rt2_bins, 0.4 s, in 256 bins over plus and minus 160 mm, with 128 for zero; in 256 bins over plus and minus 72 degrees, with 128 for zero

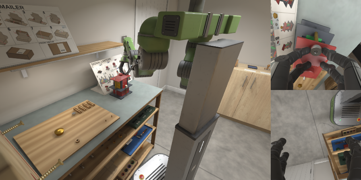R 164 -464 89, 0 0 -100, 0 100 0, 126, tips 18 -74 147, 18 74 147, -18 74 147, -18 -74 147. L 584 -27 187, -15 25 -96, -86 -51 1, 23, tips 18 19 147, 18 -20 147, -18 -18 146, -18 18 146. Base. Camera -328 650 635, 66 -58 -48, -65 -76 3

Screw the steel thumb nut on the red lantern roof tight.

0 128 128 128 128 128 128 0 128 128 128 128 128 128 128 128 128 128 128 128 132 129 128 128 128 98 245 128 120 124 128 139 122 128 138 123 128 117 123 128 128 128
